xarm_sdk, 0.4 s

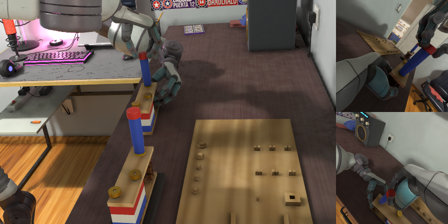R 571 192 206, 1 5 -100, 99 14 2, 22, tips 21 35 153, 34 77 154, 9 77 154. L 580 199 44, -69 -61 -38, -67 74 1, 37, tips 21 -29 153, 30 -85 154, 6 -87 154. Base. Camera 666 -1069 634, -2 89 -46, 100 -2 -10
right.set_servo_cartesian([571.3, 191.6, 206.4, 178.9, -2.8, 98.1])
right.set_gripper_position(154)
right.move_thumb(21.1, 34.9, 152.7)
right.move_index(34.1, 77.3, 154.1)
right.move_middle(8.6, 76.5, 153.7)
left.set_servo_cartesian([580.4, 198.9, 43.7, 177.9, -67.7, -136.2])
left.set_gripper_position(262)
left.move_thumb(21.3, -28.9, 153.0)
left.move_index(30.4, -84.6, 154.1)
left.move_middle(6.0, -87.3, 154.0)
base.move(0.0, 0.0, 0.0)

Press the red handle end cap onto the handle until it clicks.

right.set_servo_cartesian([571.0, 191.2, 199.9, 179.0, -2.7, 98.0])
right.set_gripper_position(49)
right.move_thumb(24.2, 59.6, 145.2)
right.move_index(31.7, 64.0, 149.5)
right.move_middle(7.9, 65.9, 149.3)
left.set_servo_cartesian([580.5, 198.7, 43.3, 178.2, -67.6, -136.4])
left.set_gripper_position(156)
left.move_thumb(22.8, -52.7, 147.0)
left.move_index(30.3, -70.5, 150.8)
left.move_middle(6.2, -77.2, 150.0)
base.move(0.1, 0.0, 0.0)
